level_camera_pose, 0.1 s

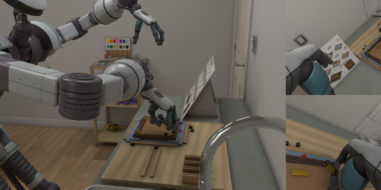R 74 500 1193, -2 100 1, 81 2 -58, 12, tips 24 38 133, 24 86 142, 9 54 92. L 18 204 1656, 0 100 0, -90 0 43, 119, tips 21 14 152, 30 -130 154, 6 -130 154. Base. Camera 574, 0 29 96, 100 2 0
R518625548498600501581502442012t500500500i500500500m500500500 L504551664500600500410500543119t500500500i500500500m500500500 B500500500

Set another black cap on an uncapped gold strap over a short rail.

R507625543499600500589501455009i502493494
